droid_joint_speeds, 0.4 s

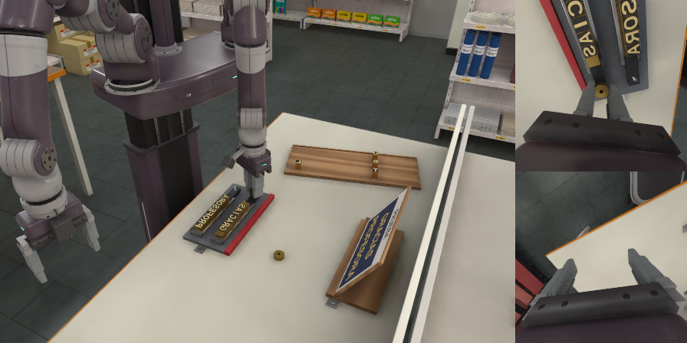R joints 55 50 0 106 0 24 -55, 294 -522 173, -1 1 -100, 0 100 1, 94. L joints -42 42 49 89 -8 1 129, 285 -15 44, 0 0 -100, -98 19 0, 25. Torso joints 883. Base. Camera 945 -686 751, -57 59 -57, 73 69 -2

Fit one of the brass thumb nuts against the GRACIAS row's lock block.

[0.00, 0.02, -0.03, 0.01, 0.00, 0.00, 0.00, 0.00, 0.01, 0.01, -0.02, 0.01, 0.24, 0.01, -2.24, 0.80, 0.000, 0.000, 0.000, 0.000]
